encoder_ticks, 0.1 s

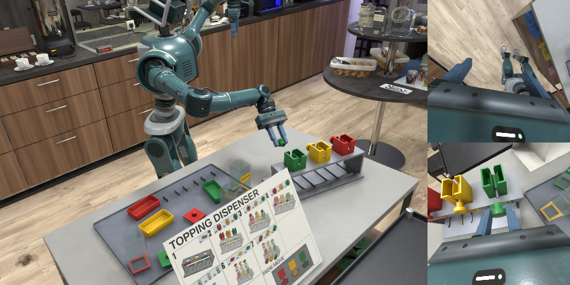R joints 83 49 -96 100 -142 97 110, 549 -355 168, 41 -62 -67, -84 -55 0, 29. L joints 157 64 -117 116 -50 110 -128, 301 292 430, 0 0 -100, 0 -100 0, 110. Torso joints 495. Base. Camera 538 -1492 831, -18 85 -50, 98 18 -6
2993,2600,958,3188,437,3155,3303,29,3836,2781,720,3367,1479,3295,591,110,495,0,0,2048

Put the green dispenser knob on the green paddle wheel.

2966,2598,947,3157,414,3115,3304,0,3835,2782,719,3367,1479,3295,591,110,495,0,0,2048
